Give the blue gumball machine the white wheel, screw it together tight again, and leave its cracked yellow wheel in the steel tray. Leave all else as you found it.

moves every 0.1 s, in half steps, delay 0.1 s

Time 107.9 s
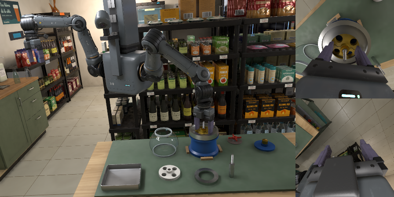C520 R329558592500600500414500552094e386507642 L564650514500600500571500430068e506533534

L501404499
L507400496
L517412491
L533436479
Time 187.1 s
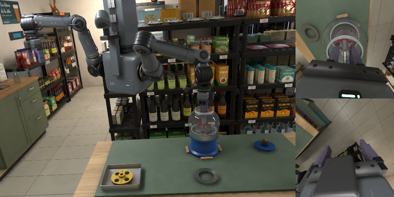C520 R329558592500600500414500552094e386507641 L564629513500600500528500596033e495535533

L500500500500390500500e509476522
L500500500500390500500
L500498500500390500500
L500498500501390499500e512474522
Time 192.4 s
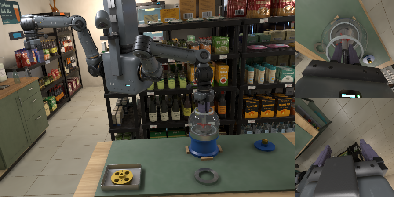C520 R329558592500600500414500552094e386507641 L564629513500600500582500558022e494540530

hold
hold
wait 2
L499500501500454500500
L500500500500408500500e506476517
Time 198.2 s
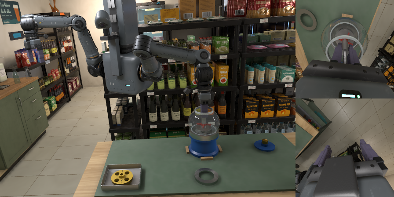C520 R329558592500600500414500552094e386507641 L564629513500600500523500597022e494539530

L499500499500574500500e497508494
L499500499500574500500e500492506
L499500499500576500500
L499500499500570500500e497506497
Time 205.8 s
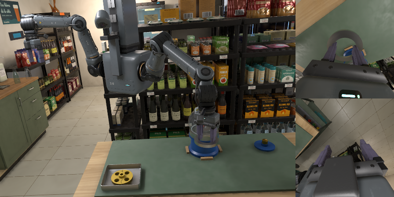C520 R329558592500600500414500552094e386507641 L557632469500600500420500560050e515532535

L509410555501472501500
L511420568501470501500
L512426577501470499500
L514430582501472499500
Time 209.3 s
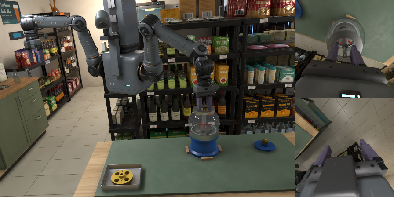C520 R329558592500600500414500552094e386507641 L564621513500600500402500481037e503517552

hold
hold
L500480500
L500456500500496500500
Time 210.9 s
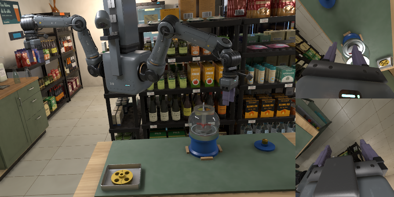C520 R329558592500600500414500552094e386507641 L596616512499600500435500424049e528519554

L579576497500466497500
L581576499500466497500
L579578497499466499500e576566486
L578578496499466499500e576572489
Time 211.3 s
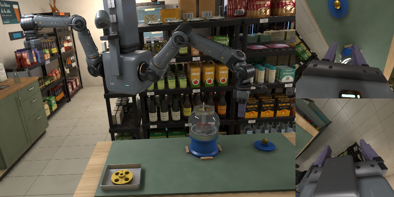C520 R329558592500600500414500552094e386507641 L613632512500600500458500409049e544531548

L578576496499466499500e573578495
L578576496499466499500e572586499
L576576498500466500500e568594503
L572570496499466499500e564592513
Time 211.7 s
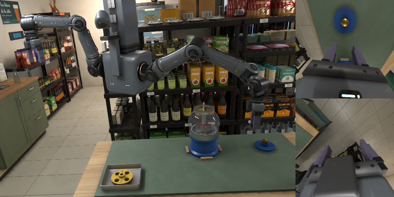C520 R329558592500600500414500552094e386507641 L631649512499600500483500402049e561549547

L559556498499466499500e550580517
L542540499499468499500
L528524496499480499500
L516516498
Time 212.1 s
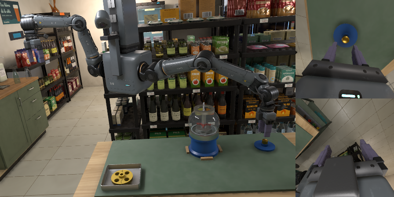C520 R329558592500600500414500552094e386507641 L643661511499600500508500400049e574569551

L508508500
L506504500
hold
hold
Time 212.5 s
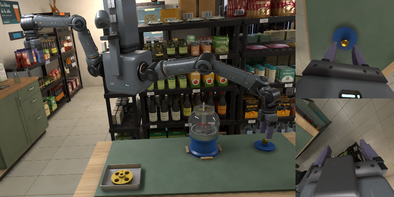C520 R329558592500600500414500552094e386507641 L644662511500600500508500400049e575571552

hold
L500522500
L500544500
L499554501
L501546499
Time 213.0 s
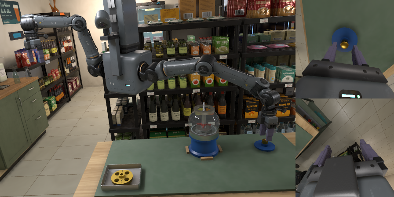C520 R329558592500600500414500552094e386507641 L644667511499600500508500400049e575574552

L500534500
L500522500
L501512499
L500508500501500499476
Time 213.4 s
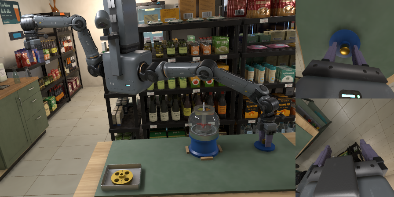C520 R329558592500600500414500552094e386507641 L644675511500600500508500400049e576579552

L500504500501496499500
L500500500500492500500
hold
hold
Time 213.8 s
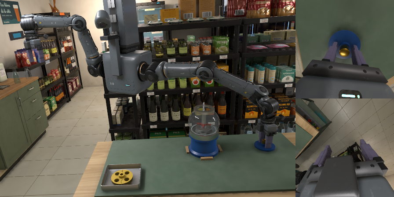C520 R329558592500600500414500552094e386507641 L644676511500600500511500401035e576580551

hold
hold
hold
L489482500500486500500
L475462501500474500500e478448482
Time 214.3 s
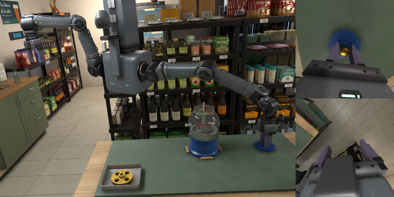C520 R329558592500600500414500552094e386507641 L643675512500600500516500401035e576577551

L460436498500470500500e464426474
L446422502500470500500e451402476
L441412499500470500500
L439410501501468501500
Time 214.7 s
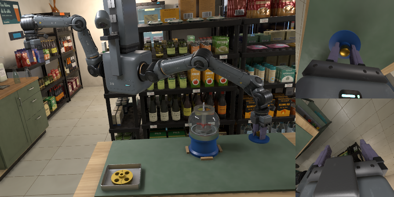C520 R329558592500600500414500552094e386507641 L634661511501600499535499406035e568563547

L438410502501468501500
L438408502501470501500e438418502
L438408502501470501500e434426504
L438410502500470500500
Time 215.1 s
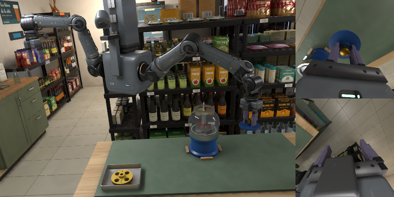C520 R329558592500600500414500552094e386507641 L620642512500600500556500417035e555543546

L438410502500470500500
L438410502501470501500e439438525
L436410501500468503500e437446523
L434414501499468501500
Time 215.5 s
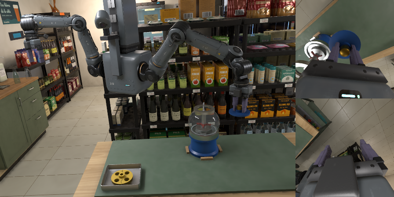C520 R329558592500600500414500552094e386507641 L606623512501600500574500433035e540528550

L426420502500470500500
L421426503501470501500e427458531
L419428501501470501500e430464533
L418428503501470501500e436462545
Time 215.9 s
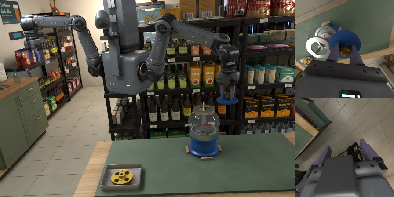C520 R329558592500600500414500552094e386507641 L590606513501600500588500452035e525517556

L421438503500468500500
L424454502500468500500
L426486502500470503500
L434516501500470503500
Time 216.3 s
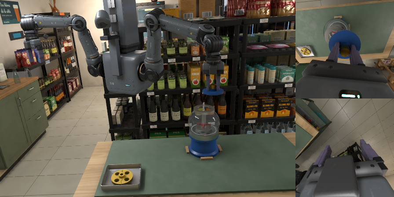C520 R329558592500600500414500552094e386507641 L573595513501600500597499474035e511510565

L455536501500470500500
L477540501500472500500
L492530500500482500500
L499518499
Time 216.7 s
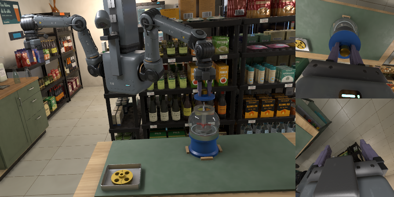C520 R329558592500600500414500552094e386507641 L564602513500600500600500496035e505509567

L500510497
L500506500
hold
hold
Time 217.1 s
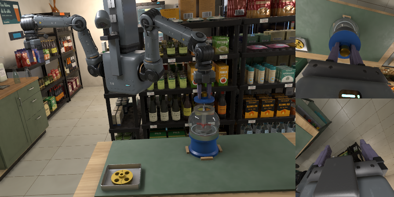C520 R329558592500600500414500552094e386507641 L564605513500600500600500497035e505510566

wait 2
L500506500
L500514500
L500520500
L501520501
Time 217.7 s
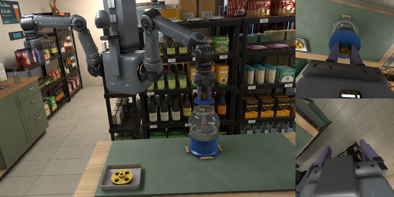C520 R329558592500600500414500552094e386507641 L564607513500600500600500496035e505510565

L501512501
L500502500
hold
hold
L500512500
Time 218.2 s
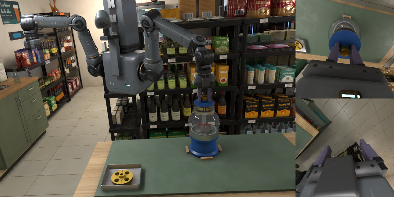C520 R329558592500600500414500552094e386507641 L564609513500600500600500496035e506511564

L500524500
L500524500
L500518500
L500514500
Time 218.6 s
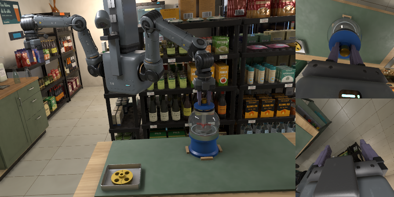C520 R329558592500600500414500552094e386507641 L564614513500600500600500497035e506512561

L500510500
L500506500
L500504500500500500513
hold
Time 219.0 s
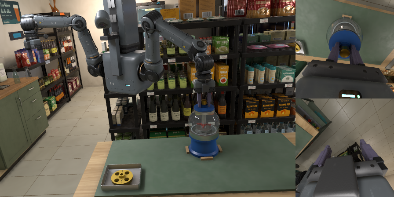C520 R329558592500600500414500552094e386507641 L564616513500600500600500497035e507512560

hold
hold
hold
hold
hold
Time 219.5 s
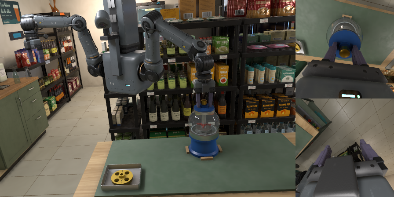C520 R329558592500600500414500552094e386507641 L564616513500600500600500497048e507512560

hold
L500490500
L500480500
L500480500
L500486500
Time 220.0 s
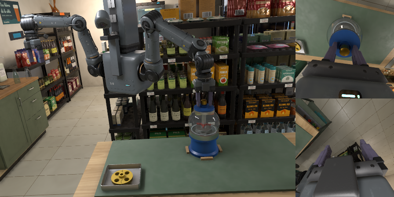C520 R329558592500600500414500552094e386507641 L564614513500600500600500496048e506512561

L500492500
L500494500500502500469
L500496500500504500500
L500498500500506500500
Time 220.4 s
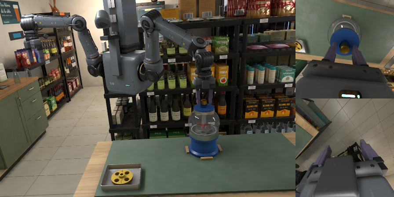C520 R329558592500600500414500552094e386507641 L564612513500600500600500496048e506511562

hold
L500502500500502500500
L500502500
hold
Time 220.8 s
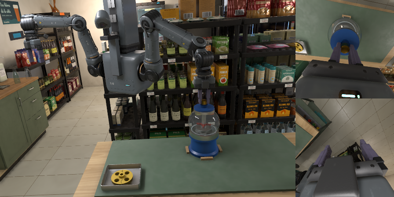C520 R329558592500600500414500552094e386507641 L564611513500600500600500493027e505511562

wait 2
L500502500500546500500
L500502500500592500500
L500502500500608500500
L500502500500610500500
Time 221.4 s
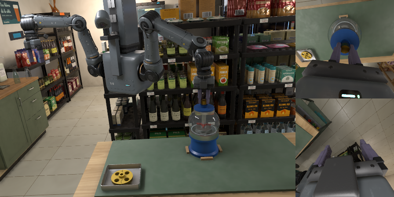C520 R329558592500600500414500552094e386507641 L564611513500600500587500451027e502513558

L500502500500612500500
L501502499501612501500
L501502499501610501500
L501502499500610500500e486518476
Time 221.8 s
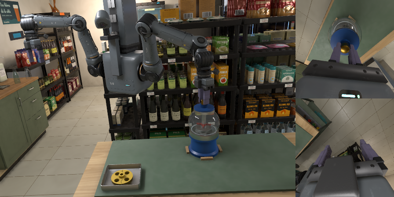C520 R329558592500600500414500552094e386507641 L564611513500600500522500402027e499518552

L501502499500610500500
L501502499500610500500
L501502499500610500500
L501502499500610500500
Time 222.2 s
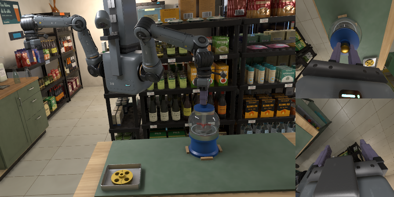C520 R329558592500600500414500552094e386507641 L564612513499600500451500413027e497521548

L501502499500610500500e489522476
L501502499500610500500
L500502497500610500500
L500502497500610500500
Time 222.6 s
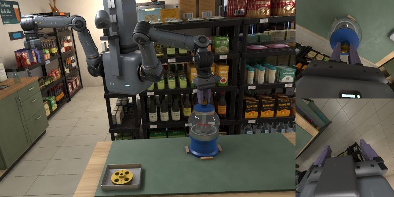C520 R329558592500600500414500552094e386507642 L564612514500600500401500487027e494527541

L500502497500612500500e498508490
L500502497500612500500e500498500
L500502497500610500500e503496503
L500502497500610500500e501500501
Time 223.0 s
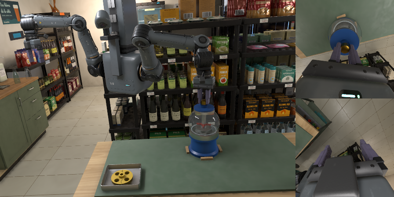C520 R329558592500600500414500552094e386507641 L564612514500600500418500557027e493528540

L499502499500610500500e501506496
L499502499500610500500e501502499
L499502499501610501500e503500500
L499502499501610501500e504498501
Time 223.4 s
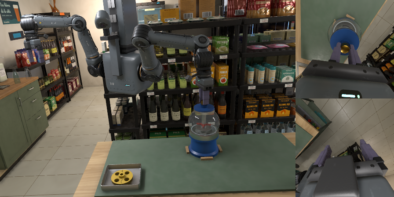C520 R329558592500600500414500552094e386507641 L564612513500600500498500600027e493528540

L499502499501610501500
L499502499501602501510e501498501
L499502499500564500500
L500502500500522500500
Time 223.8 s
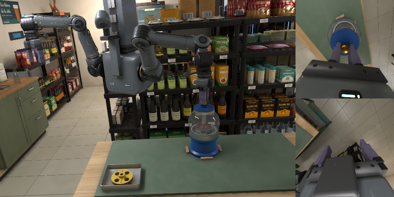C520 R329558592500600500414500552094e386507641 L564612513500600500568500574027e493528540

hold
hold
hold
hold
hold
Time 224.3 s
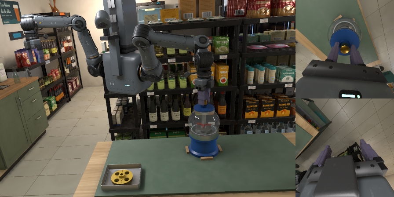C520 R329558592500600500414500552094e386507641 L564612513500600500571500571037e494528540

L500500500500454500500e505484515
L500500500500408500500
L500498500500392500500
L500500500500390500500e508478524
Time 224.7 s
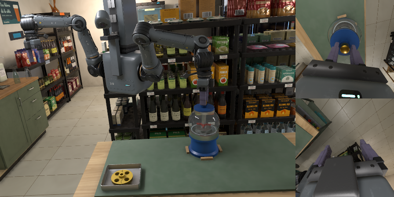C520 R329558592500600500414500552094e386507641 L564612513500600500533500594037e495525542

L500500500500390500500
L499500499500390500500
L499498499500390500500e509478528
L500498500499390499500
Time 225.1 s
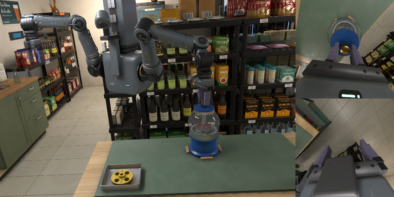C520 R329558592500600500414500552094e386507641 L564612513500600500443500582037e498520549

L500500500499390499500
L500500500500390500500e515480528
L501500501500390500500
L500500500500392500500
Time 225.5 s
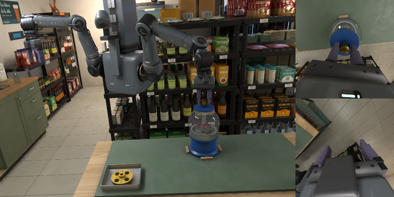C520 R329558592500600500414500552094e386507641 L564612513500600500401500512037e501515555

L500500500500392500500e518482528
L500500500500390500500e512490517
L500500500500390500500
L500500500501390499500e499500501
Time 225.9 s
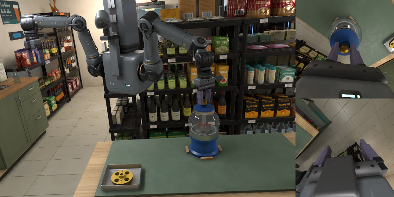C520 R329559592500600500414500552094e386507641 L564612513500600500418500443037e503513558

L500500500501390499500e494504495
L500500500500392500500e500500500
L500500500500392500500e500500500
L500500500500390500500e497502494
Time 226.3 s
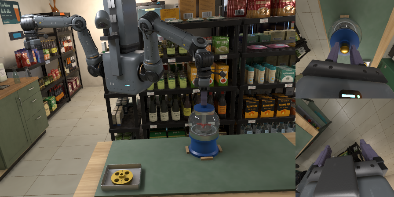C520 R329558592500600500414500552094e386507641 L564612513500600500487500401037e503513559

L500500500499390499500e499500499
L501500499499390499500e499500499
L500500500500390500500e501500501
L500500500500390500500e503500503
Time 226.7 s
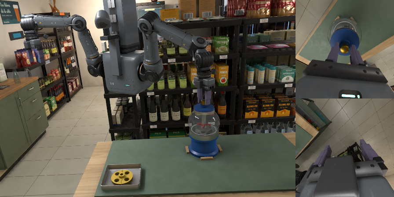C520 R329558592500600500414500552094e386507641 L564612513500600500565500424037e503513558

L500500500500390500500
L500500500500398500480
L500500500500442500500
hold
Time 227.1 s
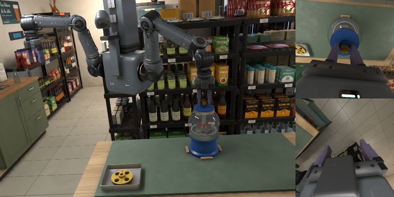C520 R329558592500600500414500552094e386507641 L564612513500600500600500490037e505512561

L500500500500502500500
L500500500
hold
hold
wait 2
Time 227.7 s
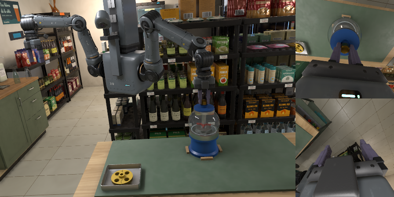C520 R329558592500600500414500552094e386507641 L564612513500600500600500491027e505512562

L500500500500546500500
L500500500500592500500
L500500500500608500500
L500500500501610501500
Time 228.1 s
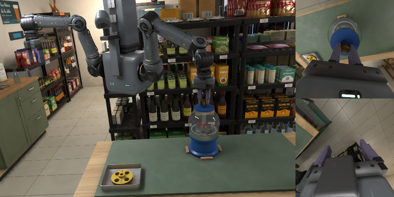C520 R329558592500600500414500552094e386507641 L564612513500600500580500440027e502514557

L500500500501610501500
L500500500500608500500
L501500499500608500500
L501500499501610499500
